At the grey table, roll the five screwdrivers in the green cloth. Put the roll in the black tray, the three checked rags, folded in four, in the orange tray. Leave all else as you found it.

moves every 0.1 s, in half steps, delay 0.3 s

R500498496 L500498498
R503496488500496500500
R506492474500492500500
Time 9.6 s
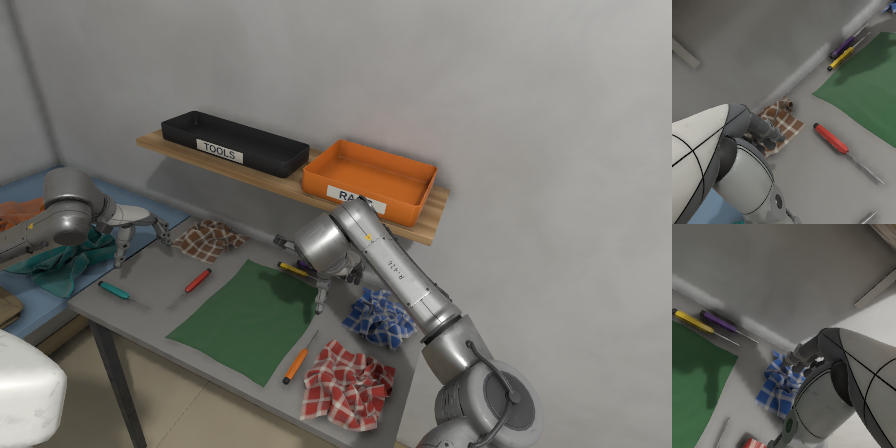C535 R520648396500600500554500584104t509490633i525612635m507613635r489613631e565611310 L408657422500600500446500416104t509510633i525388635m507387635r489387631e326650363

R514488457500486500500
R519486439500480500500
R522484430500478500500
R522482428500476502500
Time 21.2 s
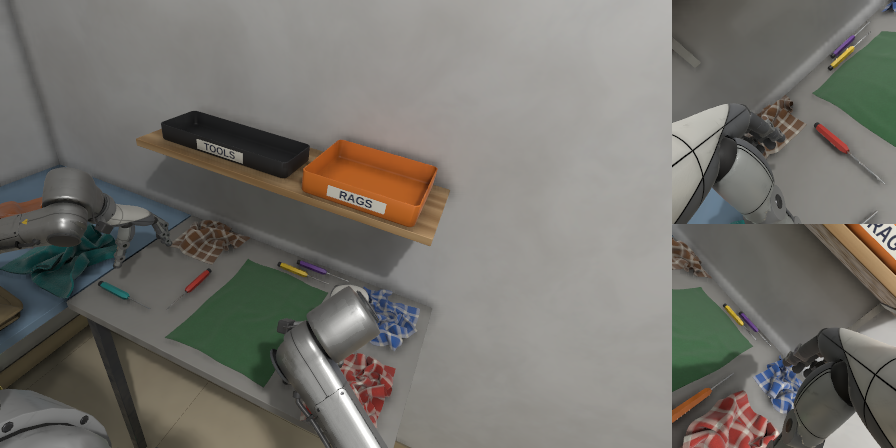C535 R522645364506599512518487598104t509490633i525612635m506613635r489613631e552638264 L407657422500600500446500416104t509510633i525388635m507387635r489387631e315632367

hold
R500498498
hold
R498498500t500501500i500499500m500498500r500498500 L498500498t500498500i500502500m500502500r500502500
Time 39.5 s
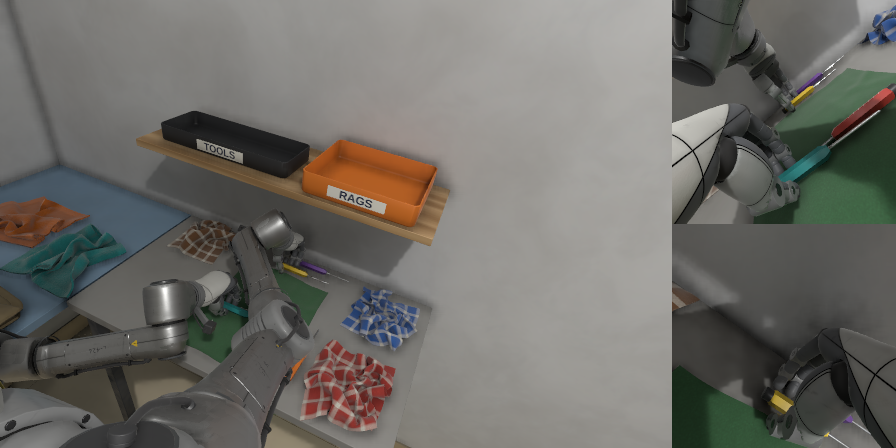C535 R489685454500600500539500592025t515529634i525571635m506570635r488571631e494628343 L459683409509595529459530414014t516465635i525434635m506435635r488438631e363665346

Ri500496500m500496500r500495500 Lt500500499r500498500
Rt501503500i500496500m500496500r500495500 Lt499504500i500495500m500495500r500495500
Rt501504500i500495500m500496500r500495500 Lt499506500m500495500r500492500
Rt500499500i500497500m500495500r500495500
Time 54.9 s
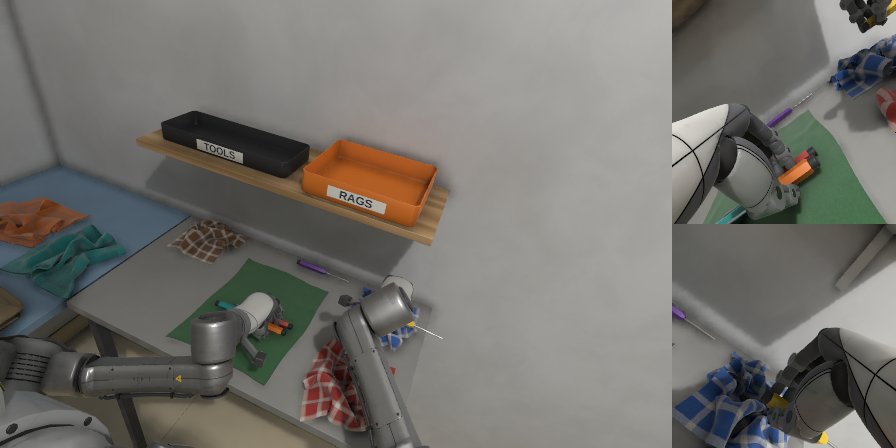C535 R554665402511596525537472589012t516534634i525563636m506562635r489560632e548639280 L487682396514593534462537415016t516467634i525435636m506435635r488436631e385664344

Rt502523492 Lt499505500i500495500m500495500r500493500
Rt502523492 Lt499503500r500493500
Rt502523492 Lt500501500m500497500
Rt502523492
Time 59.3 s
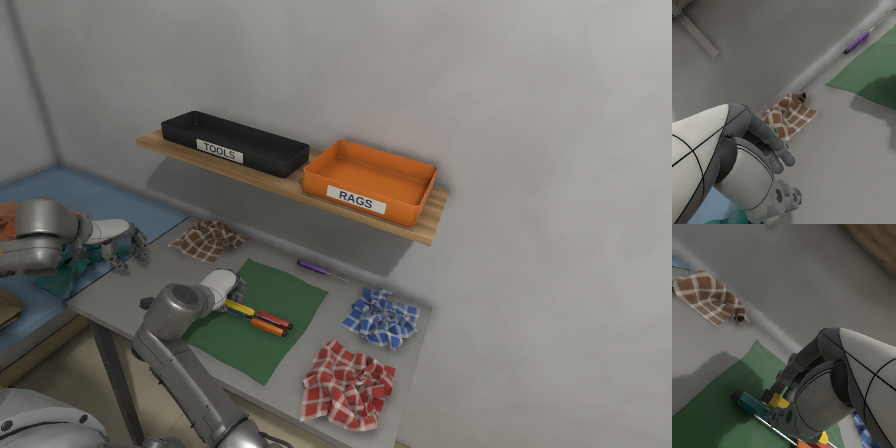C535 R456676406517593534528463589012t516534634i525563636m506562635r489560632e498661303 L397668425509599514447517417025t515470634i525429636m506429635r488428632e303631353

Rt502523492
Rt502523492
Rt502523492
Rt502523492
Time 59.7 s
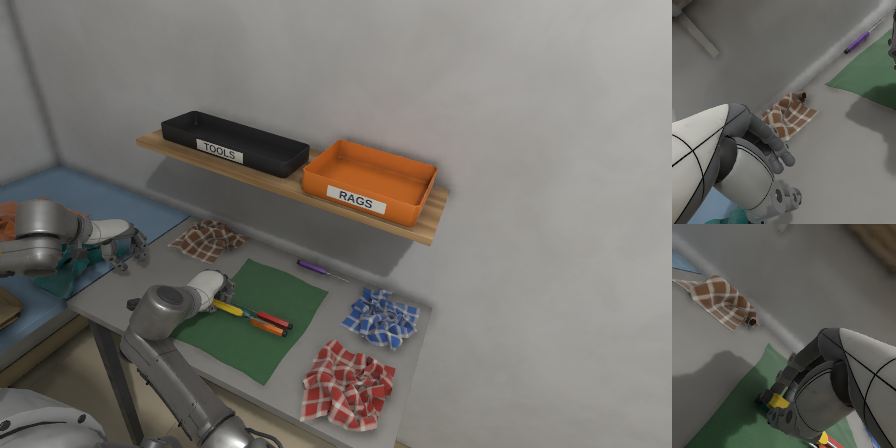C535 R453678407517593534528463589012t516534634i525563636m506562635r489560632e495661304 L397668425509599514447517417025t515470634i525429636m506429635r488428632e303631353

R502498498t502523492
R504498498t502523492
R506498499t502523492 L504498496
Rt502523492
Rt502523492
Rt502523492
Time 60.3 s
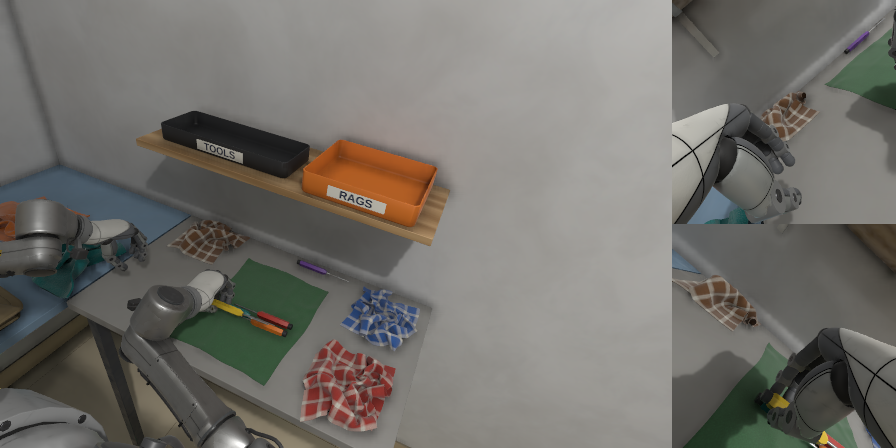C535 R453678407517593534528463589012t516534634i525563636m506562635r489560632e495661304 L397668425509599514447517417025t515470634i525429636m506429635r488428632e303631353

Rt502523492
R500500496t502523492 L500498498
R500502496504500498500t502523492
R500506496506500499500t502523492
R500510496508500497500t502523492
R500512496508500497500t502523492
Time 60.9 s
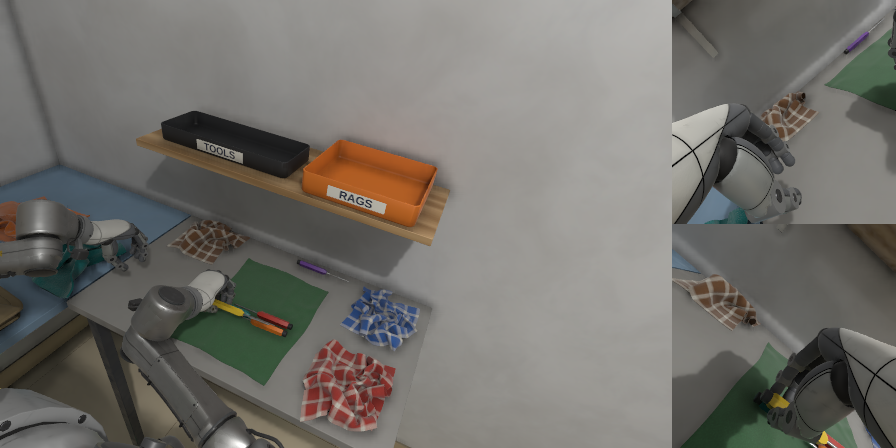C535 R453678407517592534527462588012t516534634i525563636m506562635r489560632e496661303 L397668425509599514447517417025t515470634i525429636m506429635r488428632e303631353

R500514496508500497500t502523492
R500512496508500497500t502523492
R500510496508500499500t502523492
R500506498t502523492
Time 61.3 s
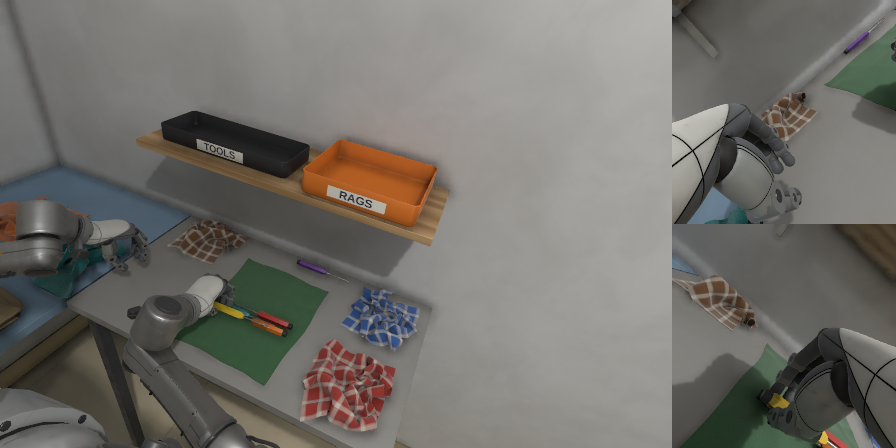C535 R453680407519590539526457586012t516534634i525563636m506562635r489560632e496662301 L397668425509599514447517417025t515470634i525429636m506429635r488428632e303631353

R502502498t502523492
Rt502523492
Rt502523492
Rt502523492
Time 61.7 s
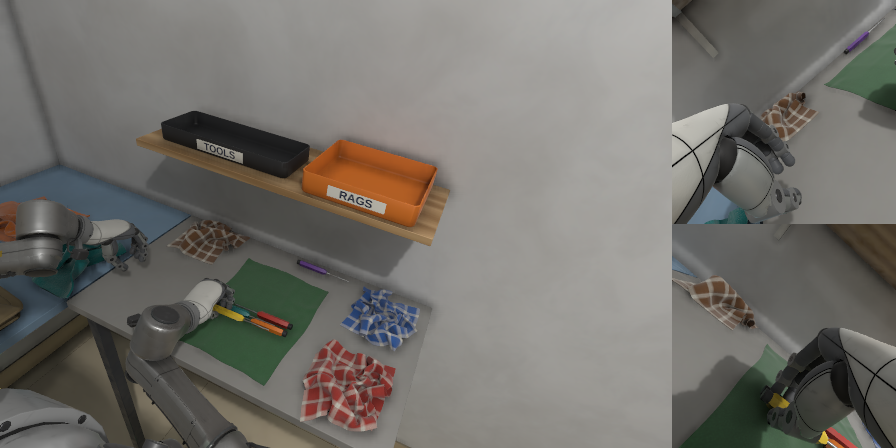C535 R453682407520588543526453584012t516534634i525563636m506562635r489560632e496663300 L397668425509599514447517417025t515470634i525429636m506429635r488428632e303631353

Rt502523492
Rt502523492
Rt501513497i499493498m500496499r500498499
Rt500501500i500499500m500499500r500499500
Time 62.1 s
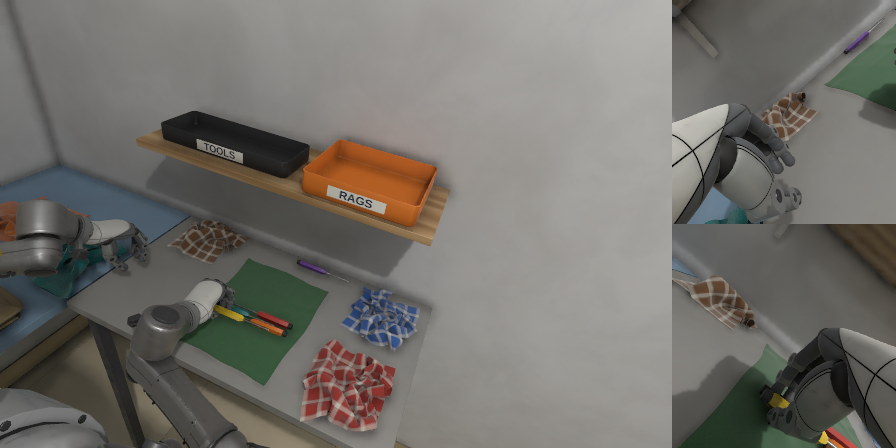C535 R453682407520588543526453585012t516534634i525563636m506562635r489560632e496663300 L397668425509599514447517417025t515470634i525429636m506429635r488428632e303631353

Rt500499500i500501500m500501500r500501500
hold
Rt500500499i500501499m500501499r500502500
Ri500501500m500501500r500502500
Rt499496500i500505500m500504500r500505500
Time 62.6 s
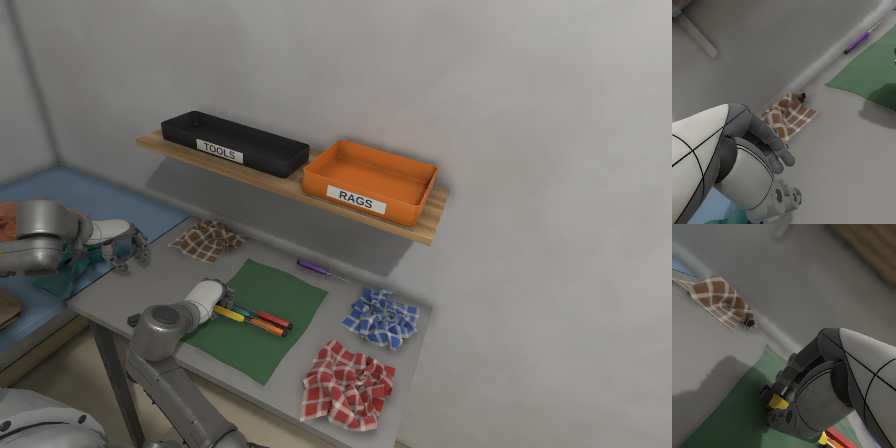C535 R453682407520588543526453585016t515531635i525564636m507563636r489561632e496663300 L397668425509599514447517417025t515470634i525429636m506429635r488428632e303631353

Ri500507500m500507500r500508500
Rt500498500r500508500
Rt500501500i500503500m500504500
Rt500502500
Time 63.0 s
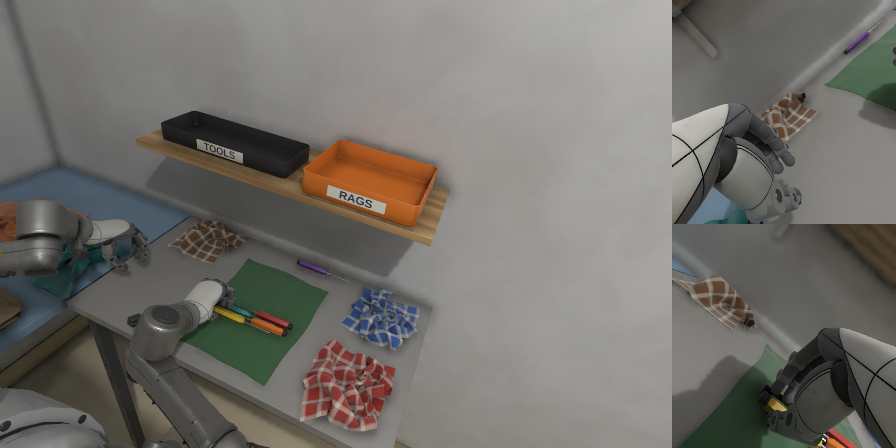C535 R453682407520588543526453585021t515529634i525567636m507566635r489565632e496663300 L397668425509599514447517417025t515470634i525429636m506429635r488428632e303631353

hold
hold
hold
hold
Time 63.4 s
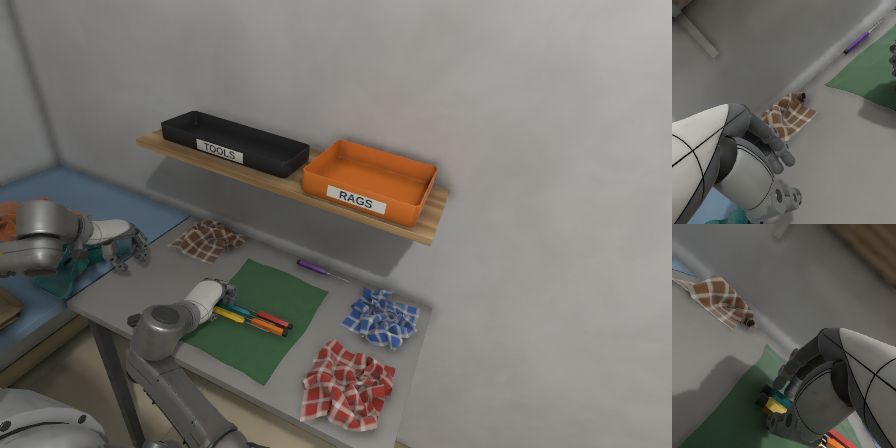C535 R453682407520588543526453585025t515530634i525571636m507571635r489571632e496663300 L397668425509599514447517417025t515470634i525429636m506429635r488428632e303631353

hold
R500490496t500497500i500503500m500503500r500503500
R500482496t499494500i500506500m500506500r500507500
R499470494t499491500i500509500m500509500r500510500
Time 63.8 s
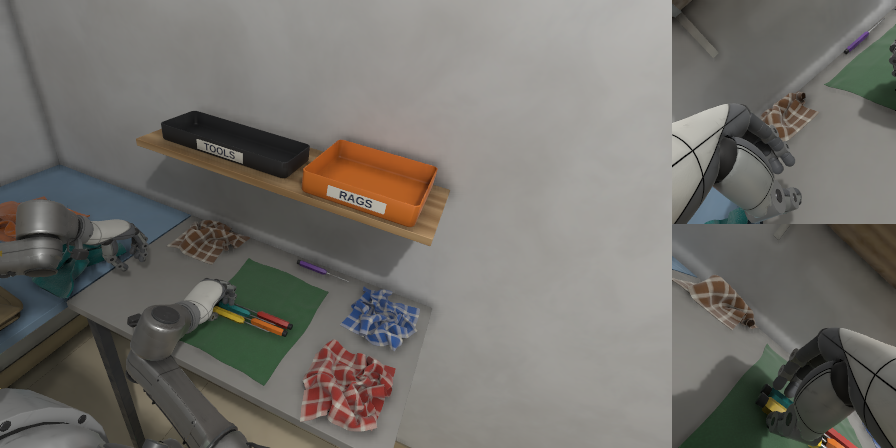C535 R453682407520588543526453585025t515530634i525571636m507571635r489571632e496663300 L397668425509599514447517417025t515470634i525429636m506429635r488428632e303631353

R501464494t498490500i500510500m500511500r500511500e505494510
R508468499498500500500t498489500i500511500m500511500r500511500
R519476510496502502500t498489500i500511500m500511500r500510500
R532488523492504505500t498489500i500511500m500511500r500510500
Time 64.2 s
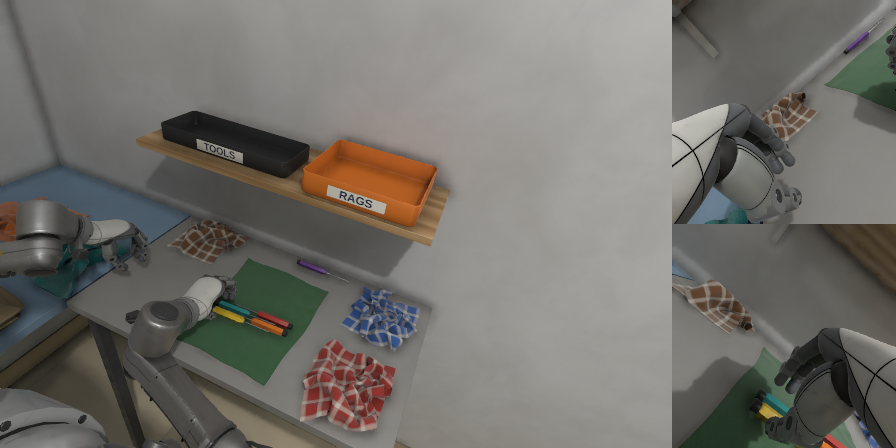C535 R453677406520588543526453585043t514521634i525581636m507581635r489582632e497662301 L397668425509599514447517417025t515470634i525429636m506429635r488428632e303631353

R543494532489504507500t498489500i500511500m500511500r500511500
R549498534489504507500t498489499i500511500m500511500r500511500
R549500534490504505500t498489499i500511500m500511500r500511499e520480528
R549500534490504505500t498489500i500510500m500511500r500511499
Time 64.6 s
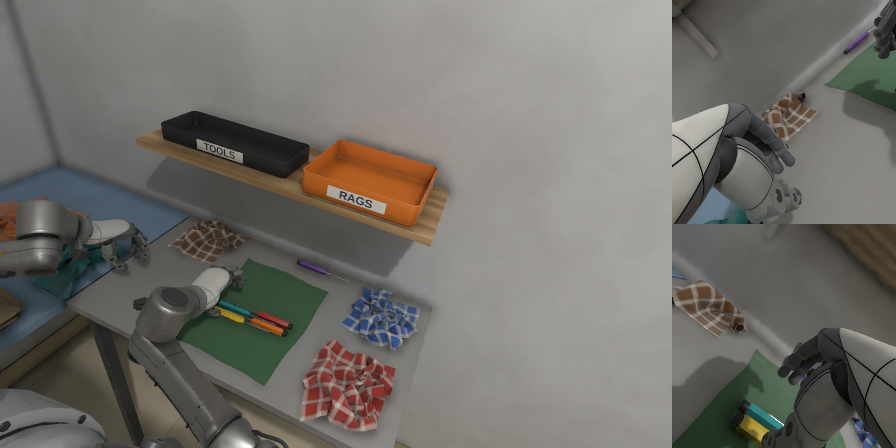C535 R459674410518591537529459586071t511508634i525595636m507595635r489595632e498660304 L397668425509599514447517417025t515470634i525429636m506429635r488428632e303631353

R549498536487504507500t498489499i500509499m500511500r500510500
R549498536487504507500i500506499r500507500
R547498536489504507500e527470536
R549500534489504507500e541460542
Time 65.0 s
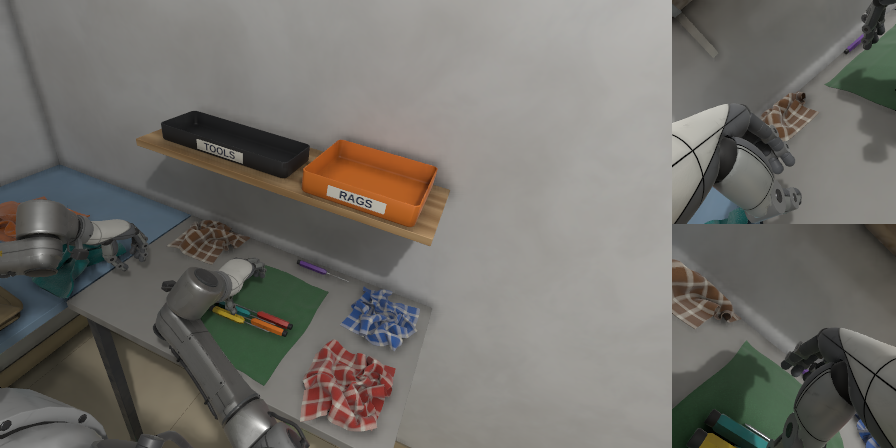C535 R469675418514595529533468589100t509493634i525609635m507609636r488610631e502656309 L397668425509599514447517417025t515470634i525429636m506429635r488428632e303631353

R551498535489504507500e533460539
R549498534489504507500e517468534
R549498536490504505500e509472533
R549500536490504505500e507470535
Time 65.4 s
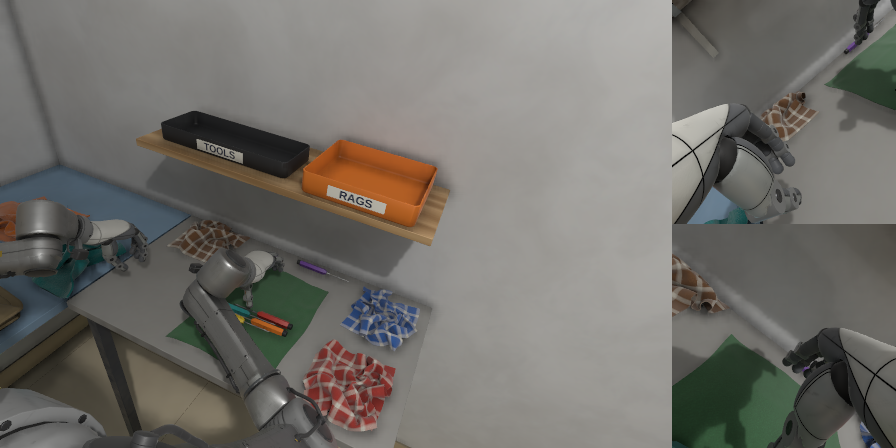C535 R479676425510597520537477590104t509490633i525612635m507613636r488613631e508649317 L397668425509599514447517417025t515470634i525429636m506429635r488428632e303631353

R549498536489504507500e507468535
R549498534489506507500e505466535
R549498534489506507500
R547498534489504507500
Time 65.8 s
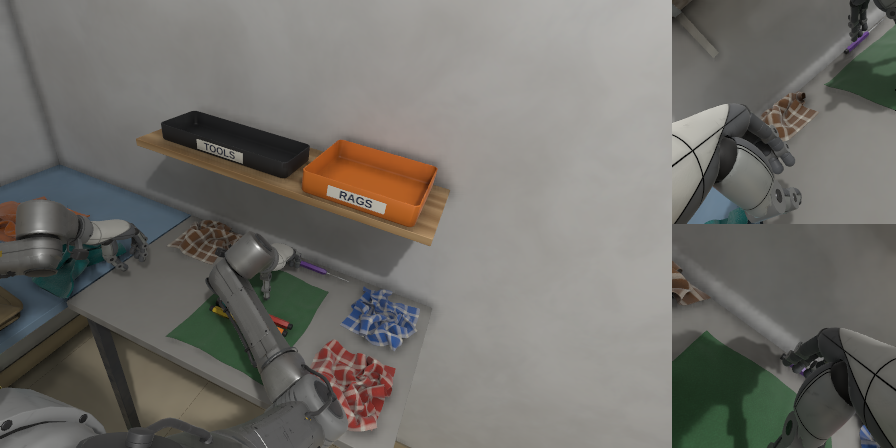C535 R489676433506599512541487590104t509490633i525612635m507613636r488613631e510643323 L397668425509599514447517417025t515470634i525429636m506429635r488428632e303631353

R545500534490504505500
R540500528492504503500
R528498519494502503500
R517498510
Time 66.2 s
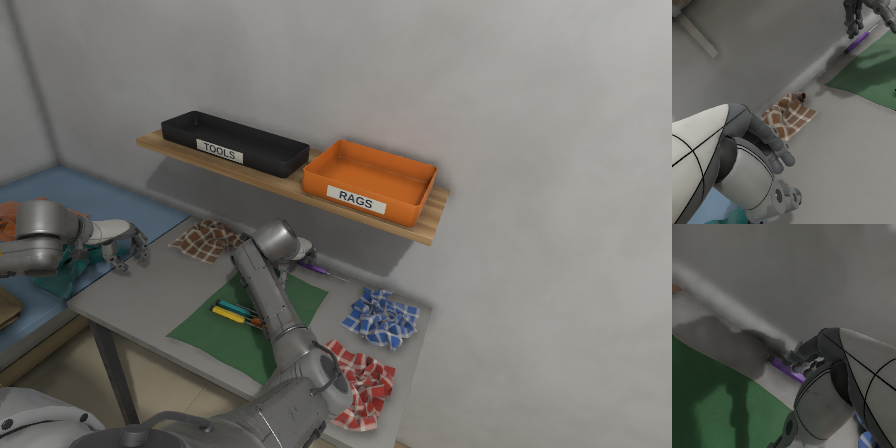C535 R498677440501600503544497590104t509490633i525612635m507613636r488613631e511636330 L397668425509599514447517417025t515470634i525429636m506429635r488428632e303631353

hold
hold
hold
R500498496
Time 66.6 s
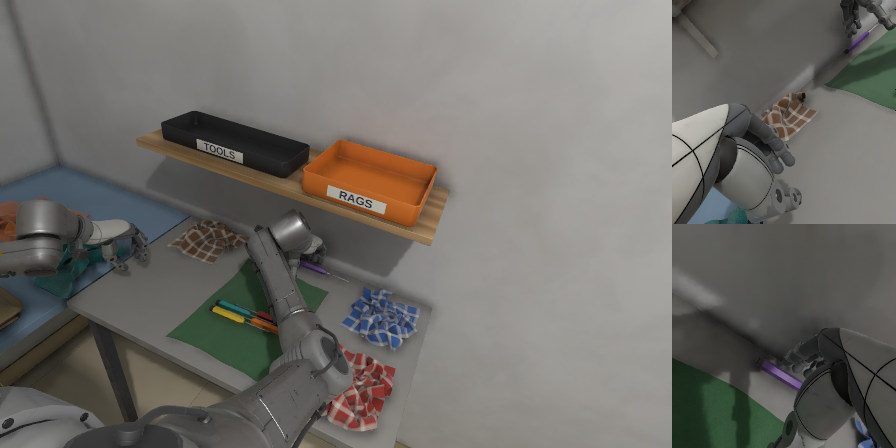C535 R502677443500600500545500589104t509490633i525612635m507613636r488613631e510633334 L397668425509599514447517417025t515470634i525429636m506429635r488428632e303631352

hold
R502498498
R504502502
R503506506
R505512510500498500500
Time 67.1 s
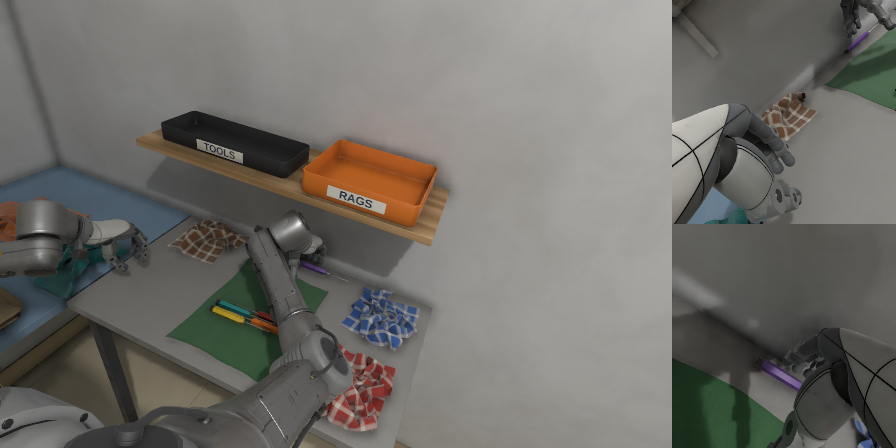C535 R502677443500600500545500589104t509490633i525612635m507613636r488613631e510633333 L397668425509599514447517417025t515470634i525429636m506429635r488428632e303631352

R505514510
R505514508500498500500
R504512504
R502510500
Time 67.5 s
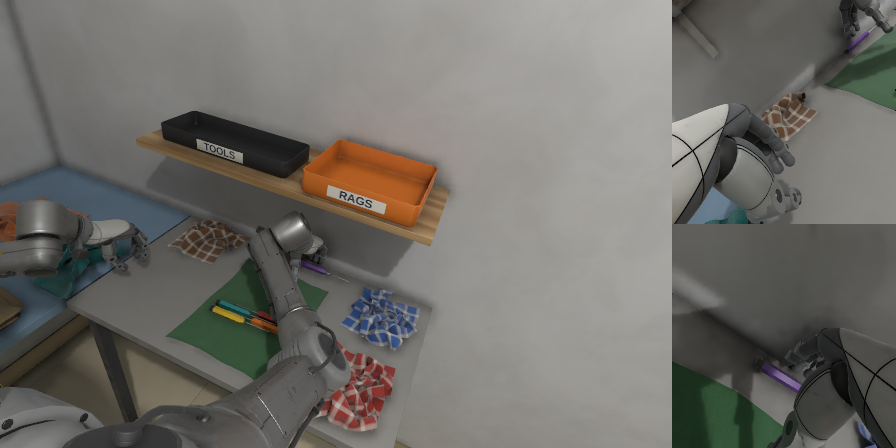C535 R503679446500600500544500590104t509490633i525612635m507613636r488613631e509632335 L397668425509599514447517417025t515470634i525429636m506429635r488428632e303631352

R502508498
R502508498
R502508498
R500506498
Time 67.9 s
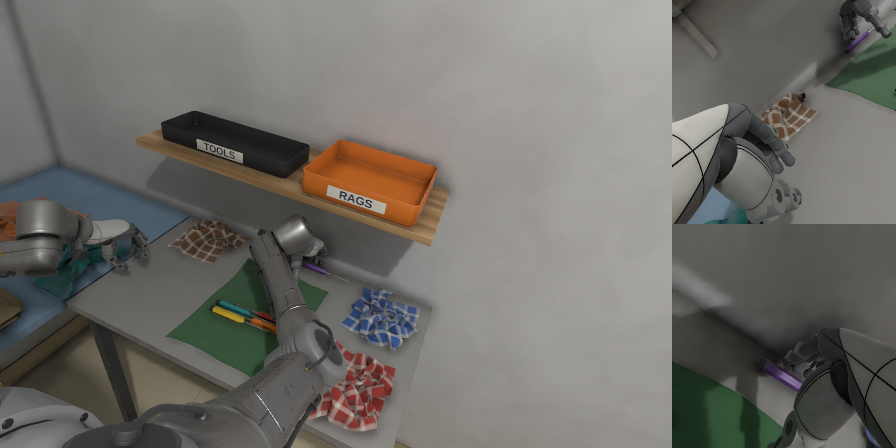C535 R503682447500600500544500590104t509490633i525612635m507613636r488613631e508632336 L397668425509599514447517417025t515470634i525429636m506429635r488428632e303631352

R500504496
R500500496
hold
hold
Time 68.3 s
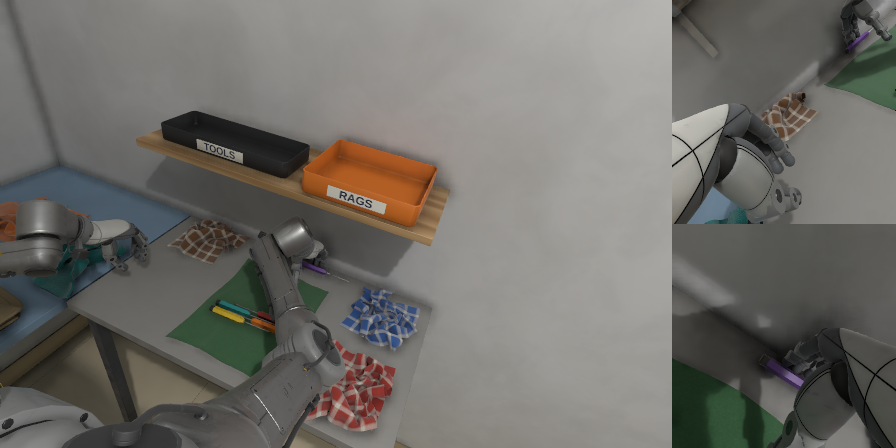C535 R503684447500600500544500590104t509490633i525612635m507613636r488613631e507632336 L397668425509599514447517417025t515470634i525429636m506429635r488428632e303631352

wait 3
R498496496
hold
R500498496
hold
Rt501504501i500496501m500498500r500498500
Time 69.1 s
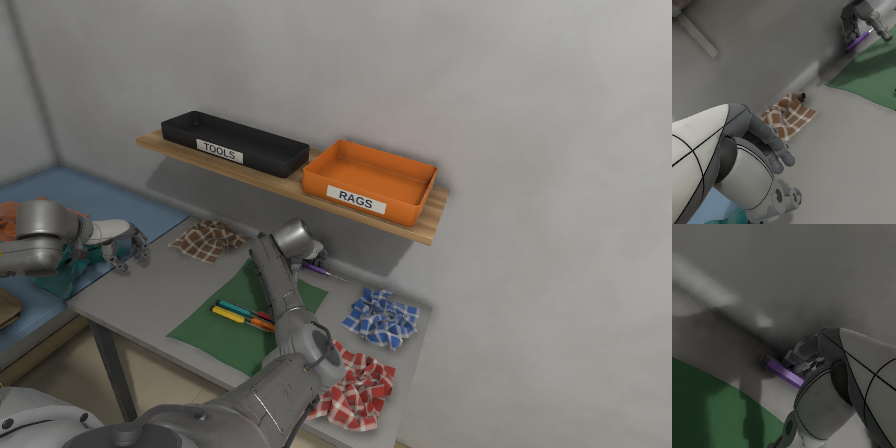C535 R503684446500600500544500590104t509490633i525612635m507613636r488613631e507632335 L397668425509599514447517417025t515470634i525429636m506429635r488428632e303631352

Rt501508501i500492501m500495500r500495500
Rt502510501i500490501m500491500r500491500
Rt502510500i500490500m500490500r500490500
Rt502510500i500490500m500489500r500489500
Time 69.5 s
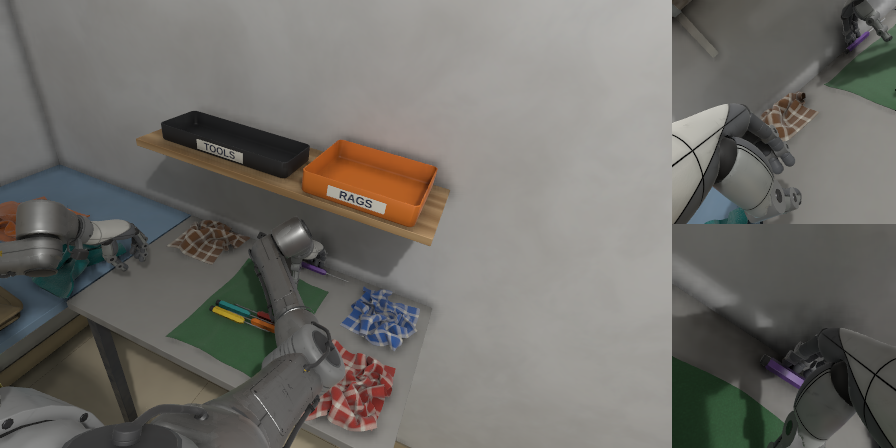C535 R503684446500600500544500590099t509494634i525608636m507611635r488611631e507632335 L397668425509599514447517417025t515470634i525429636m506429635r488428632e303631352

Rt502510500i500490500m500489500r500490500
Rt502510500i500490500m500489500r500489500
Rt502510500i500490500m500489500r500489500
Rt502510500i500490500m500489500r500489500
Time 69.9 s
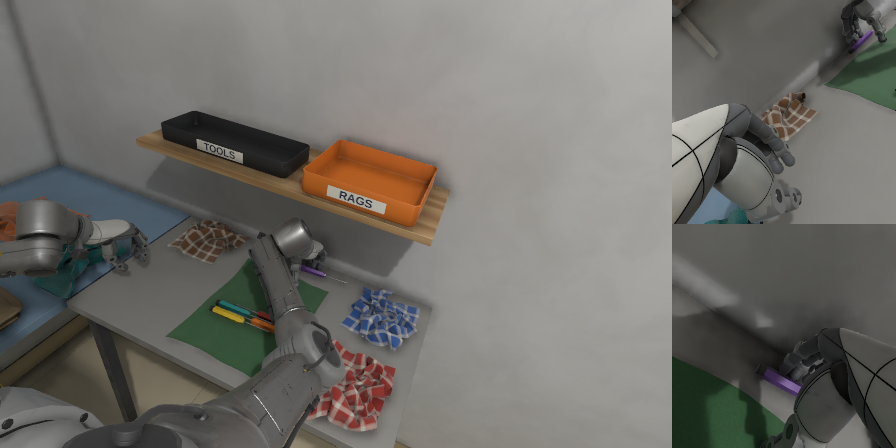C535 R503684446500600500544500590069t512508634i525593636m507595635r489595631e507632335 L397668425509599514447517417025t515470634i525429636m506429635r488428632e303631352

Rt501508500i500495500m500495500r500495500
Rt500502500i500496500m500495500r500495500
Rt500498500m500499500
Rt500503499i499495499m500497499
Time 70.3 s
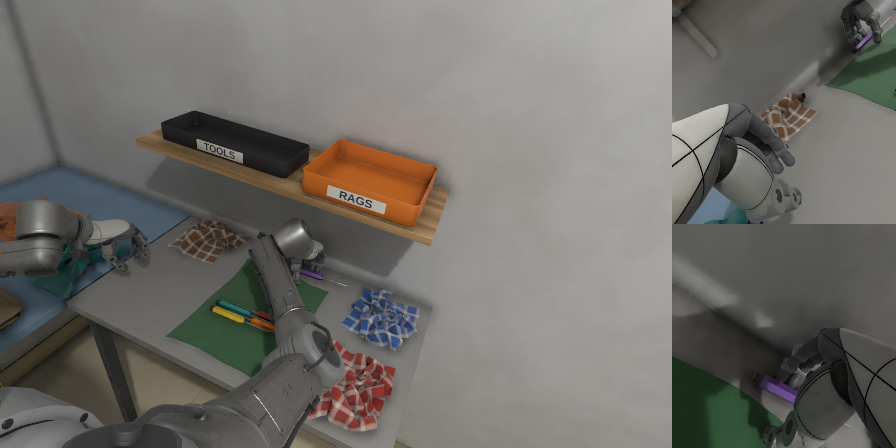C535 R503684446500600500544500590048t513519634i525583636m507584636r489584631e507632335 L397668425509599514447517417025t515470634i525429636m506429635r488428632e303631352

Rt500501500i500499500m500498500
Rt500502500i500499500m500499500
Rt500508499i500496499m500497499
Rt500501500i500501500m500499500
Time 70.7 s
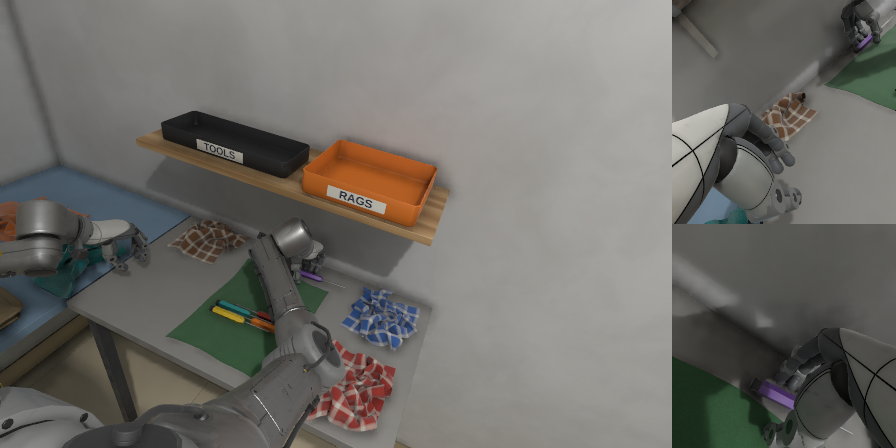C535 R503684446500600500544500590044t514520634i525579636m507581635r489582631e507632335 L397668425509599514447517417025t515470634i525429636m506429635r488428632e303631352

hold
Rm500501501
hold
hold
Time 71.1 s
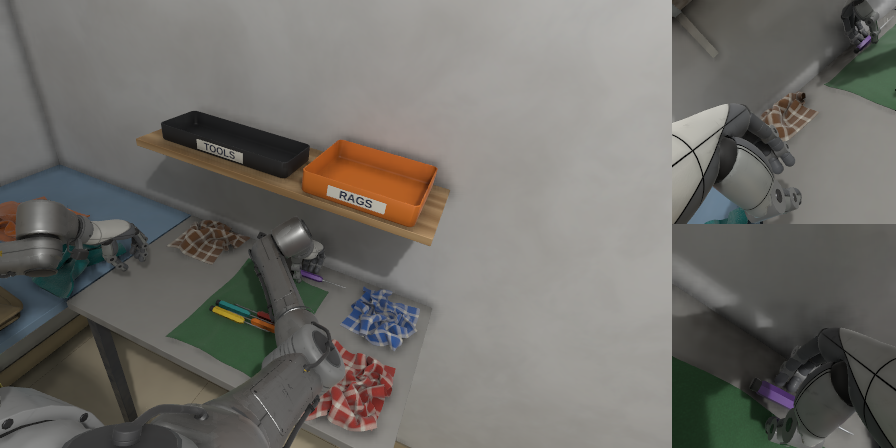C535 R503684446500600500544500590041t514523634i525580636m507580635r489582631e507632335 L397668425509599514447517417025t515470634i525429636m506429635r488428632e303631352

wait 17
R502498500500496502500t500503500i500496500m500496500r500497500
R504498504500494500500t501505501i500494500m500494500r500495500
R506498505500494500500i500494500r500495500
R504498504502494500500t501504500i500494500m500494500r500495500
R504498504502494500500t501506500i500494500m500494500r500495500
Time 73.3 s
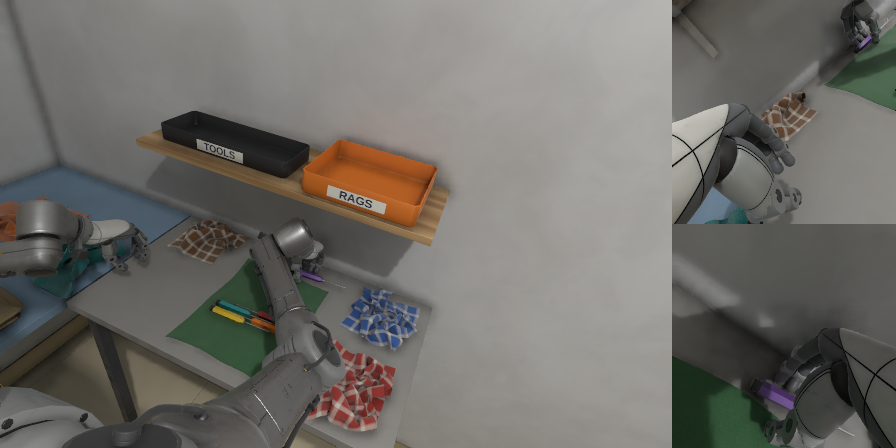C535 R504684447500600499542501591037t514524634i525577636m507577636r489579631e507631336 L397668425509599514447517417025t515470634i525429636m506429635r488428632e303631352

R504498504500494500500t501506500i500494500m500494500r500495500
R502498502500496500500t501505500i500494500m500494500r500495500
Rt501505500i500494500m500494500r500495500
Rt501505500i500494500m500494500r500495500
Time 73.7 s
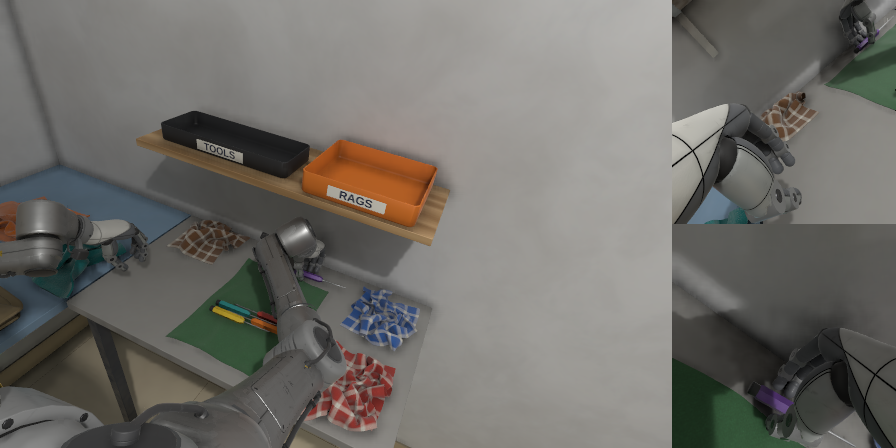C535 R504684449500600500538500593023t515530635i525570636m507570636r489572631e507630337 L397668425509599514447517417025t515470634i525429636m506429635r488428632e303631352

Rt501505500i500493500m500494500r500495500
Rt500502499i500498499m500498499r500494500
Rt501511497i499495498m500497498r500492500
Rt502519493i498492496m500496497
